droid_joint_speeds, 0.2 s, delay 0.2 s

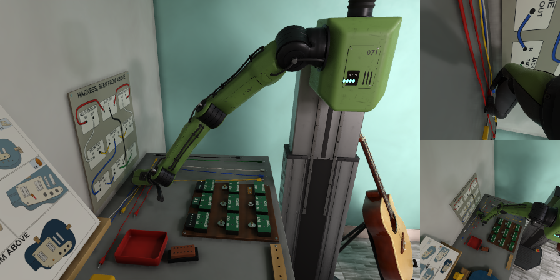R joints -27 47 44 -63 74, -53 -710 802, -77 -12 -62, 6 -99 11, 7, tips 15 32 106, 18 63 108, 6 43 74, -10 40 66. Torso joints 814. Base. Camera 900 -286 1412, -91 -14 -38, -14 99 -2

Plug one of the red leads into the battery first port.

[-0.01, 0.00, 0.02, -0.01, 0.01, 0.98, 0.000, 0.000, 0.000, -0.004, 0.019, -0.001, 0.000, 0.000, 0.000, 0.000, 0.000, 0.000, 0.000, 0.000, 0.000, 0.00]
